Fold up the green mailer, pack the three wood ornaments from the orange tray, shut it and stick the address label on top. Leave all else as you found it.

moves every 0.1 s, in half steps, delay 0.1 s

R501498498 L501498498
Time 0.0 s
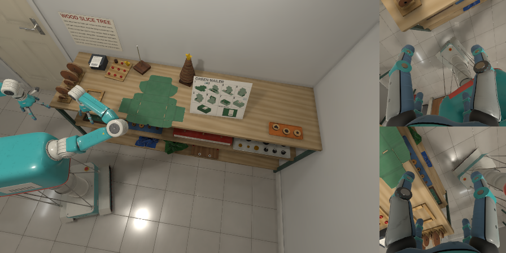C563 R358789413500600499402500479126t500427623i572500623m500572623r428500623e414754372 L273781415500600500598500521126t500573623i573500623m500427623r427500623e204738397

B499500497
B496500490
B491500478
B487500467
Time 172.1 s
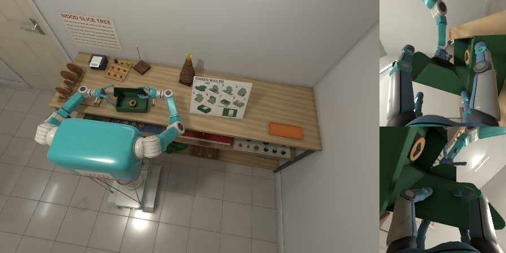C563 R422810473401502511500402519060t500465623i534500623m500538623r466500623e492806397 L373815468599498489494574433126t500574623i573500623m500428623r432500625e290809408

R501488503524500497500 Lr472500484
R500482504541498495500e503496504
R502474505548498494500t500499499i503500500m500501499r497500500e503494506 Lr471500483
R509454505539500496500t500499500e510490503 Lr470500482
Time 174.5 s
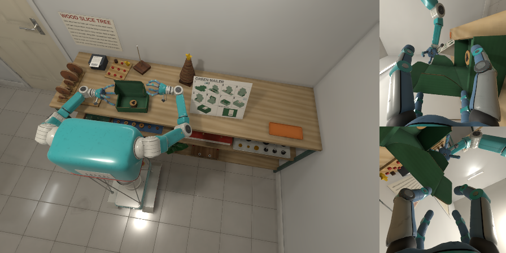C563 R441792471401502514496402480060t500464623i537500623m500537623r464500623e504801393 L374814467599498488493573432126t500573623i573500623m500428623r429500625e290808408

R497506519453500507500 L509482496493480505500r483500485
R500506518451500508500e499482515 L515488492496478503500r497500495
R499504515451500508500e498482517 L513498493r512500506
R500506518451502508500e494486515 L508512498500496500500r513500508
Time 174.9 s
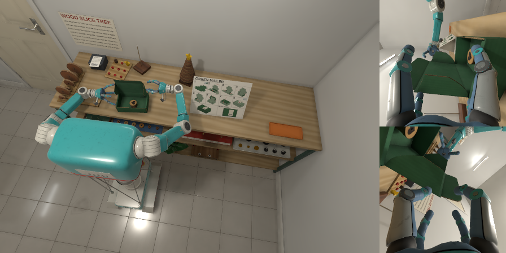C563 R441794475401501513502402521060t500464623i537500623m500537623r464500623e503798397 L377812467600500499500571430126t500573623i573500623m500428623r416500616e287810404

R499506520452502509500e492488516 L503522499r511500507
R500506518452500509500e491486518 L499524497r509500505
R498506517452500509500 L496530498r507500504
R499508515460500506500 L497532501t500506498r506500503
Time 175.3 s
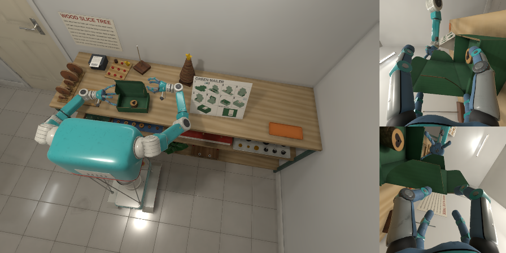C563 R440796479401500514507414551060t500464623i537500623m500537623r464500623e501795401 L377815466600499500501570429125t500567625i573500623m500428623r425500622e288811403

R500504509480500503500 Lt500511497
Lt500517495r501500500
Lt500520494r499500500
Lt500522492r498500499
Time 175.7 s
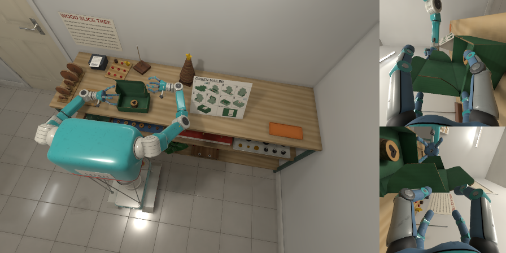C563 R440797480401500513508422562060t500464623i537500623m500537623r464500623e501795401 L376816466600498500501569428118t500560627i573500623m500428623r429500624e288812403

R502500501 L499514502t500524490
R504500500498502499500 L500504500t500526489e493494501
R505498498 L500494500t500527488
R505498496500502500500 L500488496t500527487
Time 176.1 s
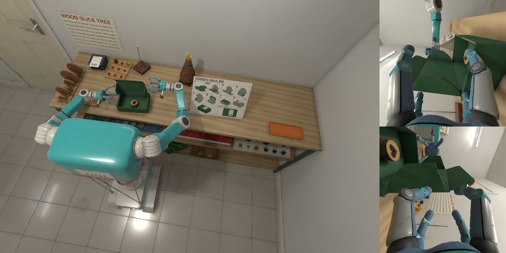C563 R441797481401501514509422563060t500464623i537500623m500537623r464500623e501795401 L376815467600499500501569428125t500566626i573500623m500428623r427500623e287810404

R506498494502504501500 L499486493504502502500t500523487
R506498494 L499490493504506497500t500519488
R505498496500502500500 L504494493503508495500
R505498496500502500500 L511494497t500490506
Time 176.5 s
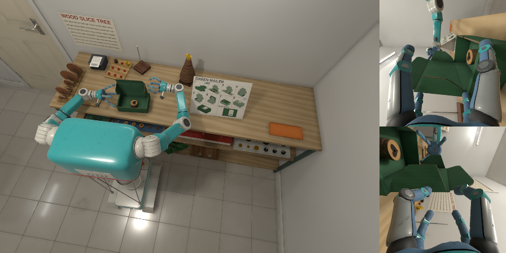C563 R442797480401500516510422562060t500464623i537500623m500537623r464500623e503796399 L377813466600498498500570429126t500589614i573500623m500428623r427500623e288810404

R506498494500502500500 L513496498t500484510
Lt500485509
L501498498t500490505
Lt500496501
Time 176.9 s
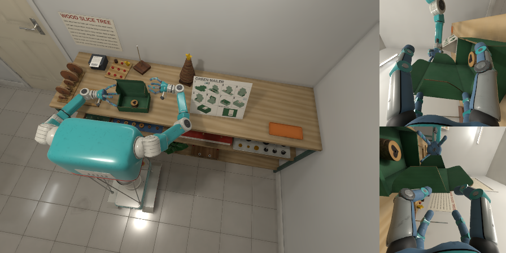C563 R443797479402500517511422562060t500464623i537500623m500537623r464500623e504796398 L379813466600497497500570429126t500575623i573500623m500428623r427500623e289811405

Lt500499500
hold
hold
R500496496
R500494496
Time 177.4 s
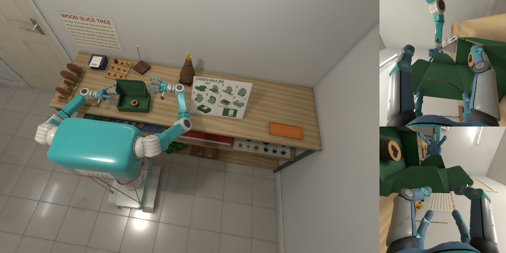C563 R443797479401500517511422562060t500464623i537500623m500537623r464500623e504796398 L379813466600497497500570429126t500573623i573500623m500428623r427500623e289811405

hold
hold
R499498497 L497500496501500498500t500497500i497500500m500502500r503500500
L496502495t500495500i495500500m500505500r505500500
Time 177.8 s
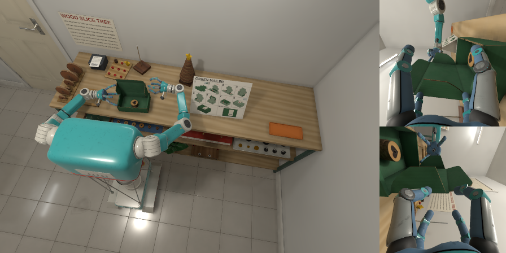C563 R443797479402500517511422562060t500464623i537500623m500537623r464500623e504796398 L378813466600496497500571429126t500572623i572500623m500428623r428500623e289811405

L496502495501500498500t500495500r505500500
L496502495500500496500t500496500i496500500m500504500r505500500
L502504496t500499500i499500500m500501500r501500500
L508506498499500497500t500492502i487500503m500513503r513500503
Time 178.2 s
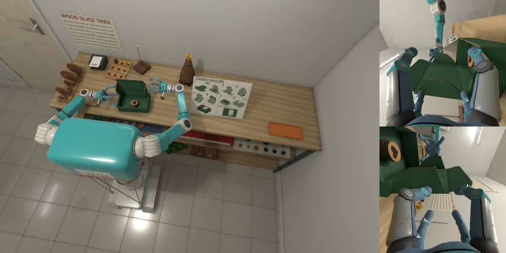C563 R443797479402500517511422562060t500464623i537500623m500537623r464500623e504796398 L378814465600494497502571429119t500566623i566500624m500434624r434500623e289812403

L506508497t500499500i498500500m500501500r501500500
L501510498t500494501i490500501m500510501r511500501
Lt500486501i478500500m500523500r523500500
L500502500t500499500i497500500m500503500r503500500
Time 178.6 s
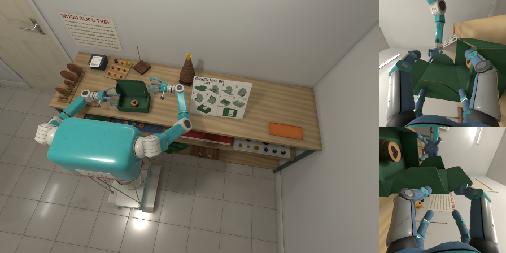C563 R443797479402500517511422562060t500464623i537500623m500537623r464500623e504796398 L379816465600493497502570429097t500557625i554500625m500447625r447500625e291813403

Lt500508498i511500498m500489498r488500498
Lm500481497
Lm500489498
Lt500507499m500496499r494500499
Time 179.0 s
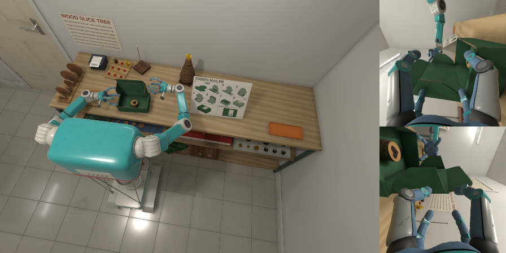C563 R443797479402500517511422562060t500464623i537500623m500537623r464500623e504796398 L379816465600493497503570429111t500560624i563500624m500436623r440500624e291813403

Lt500507498r494500498
Lt500507498r493500499
L499500497t500513497i506500500m500495500r487500498
L499498497t500515497i509500500m500492500r483500497
L500500500501500503500t500515497r483500496
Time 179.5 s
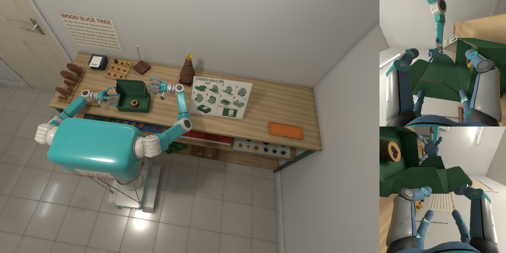C563 R443797479402500517511422562060t500464623i537500623m500537623r464500623e504796398 L379815465600493497503570429123t500566624i570500623m500430623r434500625e291813403

L500502500500500504500r485500495
Lt500509497r487500494
L499510497500500504500t500507497r488500494
L498514499499500506500t500506497
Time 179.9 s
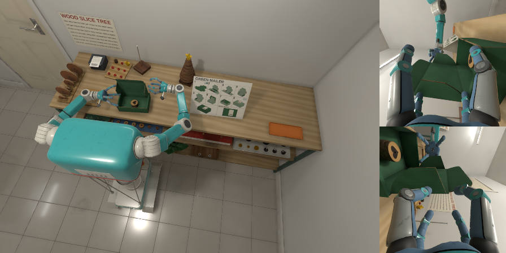C563 R443797479402500517511422562060t500464623i537500623m500537623r464500623e504796398 L379814466600494496502571429126t500571624i573500623m500427623r429500625e290812404

L498516499499498506500r487500494
L498518499499498506500r487500493
Lt500506498
hold
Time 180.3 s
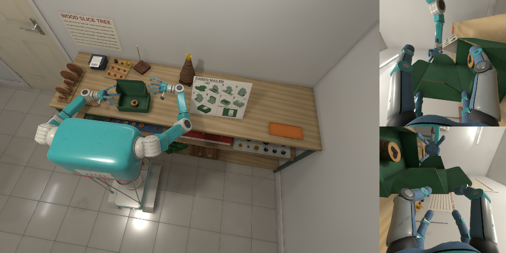C563 R443797478402500517511422562060t500464623i537500623m500537623r464500623e504796398 L379814465600496496501571429126t500570624i573500623m500427623r429500624e290812404

Lr486500492
Lt500505498
L498520499r485500492
L496524500
L496526500
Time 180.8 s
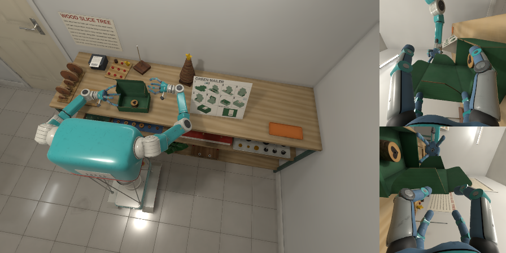C563 R443797478402500517511422562060t500464623i537500623m500537623r464500623e504796398 L379814465600495496501571430126t500569624i573500623m500427623r429500624e290812405

L495530502r484500492
L495532502t500506499
hold
Lt500507498r482500491
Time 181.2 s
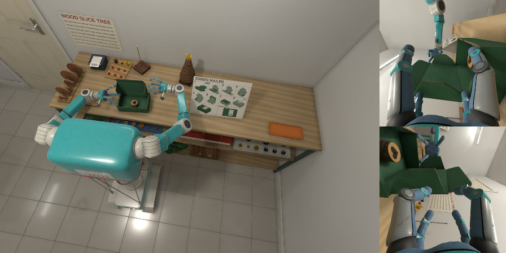C563 R443797478402500517511422562060t500464623i537500623m500537623r464500623e504796398 L379814466600495496501571430126t500568625i573500623m500427623r430500624e291812405

Lt500508497
Lt500509496r481500490
R489498503 Lr480500490
R472498506 Lt500511495r479500489
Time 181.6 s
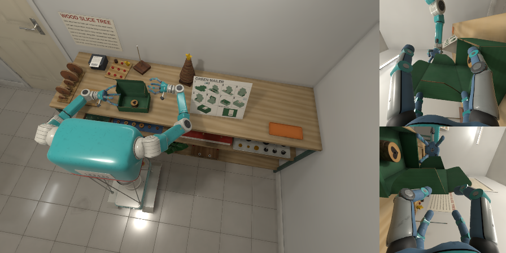C563 R441796478402500517511422562060t500464623i537500623m500537623r464500623e504796398 L379814465600495496501571430126t500568625i573500623m500427623r430500624e291812405

R460500508 Lt500511495
R455500508 Lt500512494r479500488
R457498509503498499500 Lr478500488
R458496512511494497500 Lt500513494
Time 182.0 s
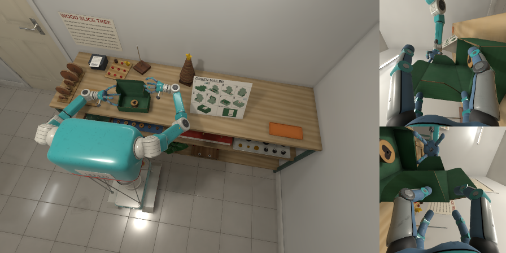C563 R433796479401500517510421561060t500464623i537500623m500537623r464500623e499797400 L379814466600495496501571430126t500568624i573500623m500427623r430500624e291812404

R465490515523490494500 Lr477500487
R470484518538490493500
R481484515544492494500e481484524 Lt500513495r476500486
R491490504546494495500 Lr476500485
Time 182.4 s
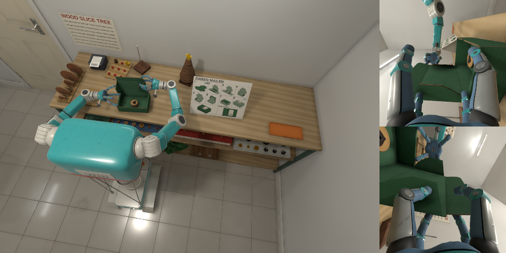C563 R427794482401501510503408540061t500463623i537500623m500537623r464500623e494794406 L379814466600495497501571430126t500568624i573500623m500427623r430500625e291812404

R495492497548494496500 Lr475500485
R496494495548496496500
R496496498536496496500 Lr474500485
R500498500517498498500 Lr473500484
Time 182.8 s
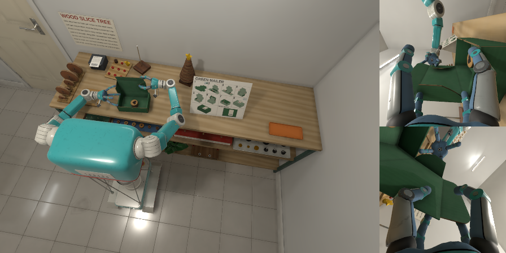C563 R426793481400502506499400507062t500462623i537500623m500537623r464500623e492795406 L379814466600495496501571430126t500568624i573500623m500427623r430500625e291812404

Rt500502500
Lr473500483
Rt500503500
R500502500512498499500 Lt500514495r472500482
R500508496533494497500
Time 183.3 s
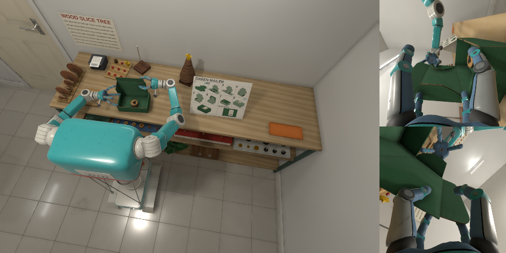C563 R426793480400502506499400506062t500462624i537500623m500537623r464500623e492795406 L379814465600495496501571430126t500568624i573500623m500427623r430500624e291812404

R499518493542494497500t500503499 Lr471500481
R498528495539496498500 Lt500514494
R497536496530498498500 Lt500515493r470500481
R498544499520500497500t500497501m500496500 Lt500516492r470500481
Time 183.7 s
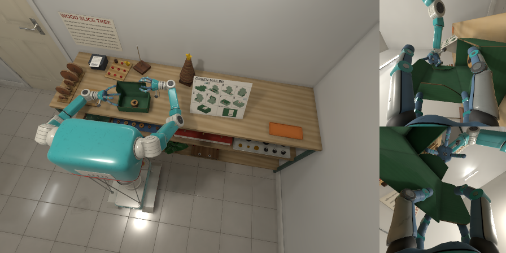C563 R426797478400501503499403477060t500470621i537500623m500543623r464500623e490798406 L379814465600495496501572430126t500568625i573500623m500427623r430500623e291812404

R499550502506502497500t500493502m500492500 Lt500517492
R498554504492502498500t500491502m500486500 Lt500518491r470500480
R498550504479502498500t500491502m500480499e496504498
R499546502465502497500t500490501m500474498 Lt500519491r469500480
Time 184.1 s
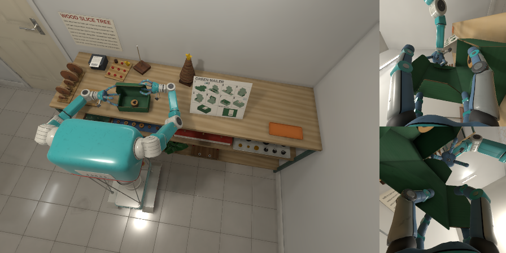C563 R426804477400500503499402478073t500468622i537500623m500554624r464500623e489800405 L379814465600495496501572431126t500568625i573500623m500427623r429500623e291812404

R501536503455502499500t500492501m500471497 Lt500519491
R499524502448500500500t500495501m500473496 Lt500520490
R500512500456500502500m500479495 Lr468500479
R500506500472500501500t500499500
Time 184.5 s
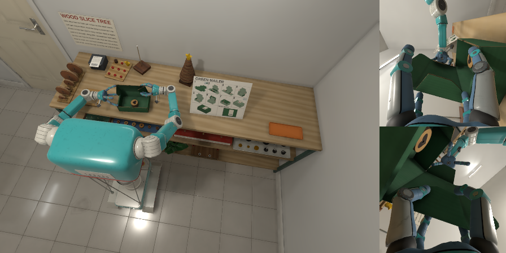C563 R426809477400501503499401514060t500459624i537500623m500532623r464500623e488800405 L379814465600495497502572430126t500568624i573500623m500427623r429500624e291812404

R499502502494500499500t500501500m500489497 Lt500520490
R498494504519500499500t500502500m500492498
R500488504538498497500t500503499m500494498 Lt500521490
R501482503547498498500t500504499m500497499 Lr468500477
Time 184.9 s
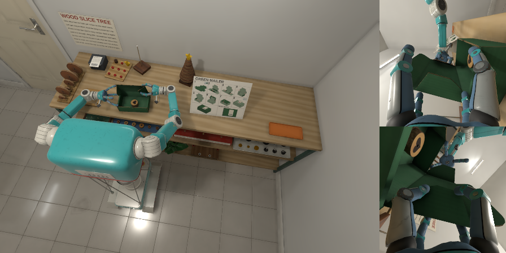C563 R426808478400501504499400509056t500458624i537500623m500527621r464500623e488800405 L379814465600495497502571430126t500569624i573500623m500427623r429500625e290812404

R504468500547498498500t500505499m500501500 Lt500521489
R514446494537500499500m500504501e529492493 Lr467500476
R537436495525502500500t500507499m500507501 Lt500521488
R565448494516502499500t500510499m500507501 Lr468500476
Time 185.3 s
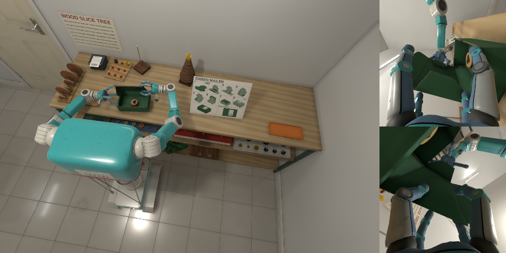C563 R428800476400503503497402480059t500456624i537500623m500528622r464500623e493798403 L379814466600494496502572430126t500570624i573500623m500426623r428500624e291812404

R579458488517502502500t500512499m500507501
R584466479527506501500t500510499m500506501 Lm500503501r469500476
R561476478525506500500t500501500 Lt500521489m500504501r469500477
R528488490t500496500 L495532497r470500478
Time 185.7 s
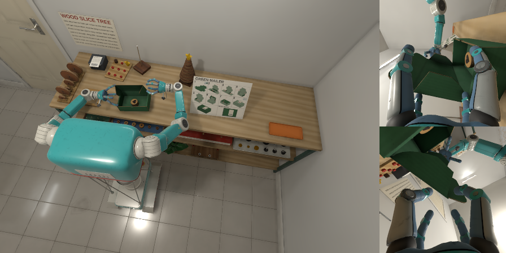C563 R444793472400501507496406465055t500468623i537500623m500535623r464500623e502798397 L380814466600494496502572430126t500570624i573500623m500425622r427500624e291812404

R504498500503500499500 Lm500504502r472500479
Lm500504502r473500479
R498498504 Lr473500480
Lm500505502r475500481
